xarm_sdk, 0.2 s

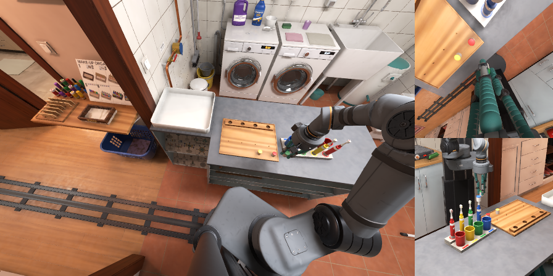R 470 34 173, 0 1 -100, 43 -90 -1, 25. Base. Camera -6 207 839, 41 29 -87, 57 -82 0
arm.set_servo_cartesian([470.4, 34.4, 173.2, -179.4, -0.1, 25.4])
arm.set_gripper_position(165)
base.move(0.0, 0.0, 0.0)

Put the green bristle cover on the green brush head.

arm.set_servo_cartesian([509.0, -7.7, 202.1, -179.9, 0.0, 25.4])
arm.set_gripper_position(146)
base.move(0.0, -0.1, 0.0)
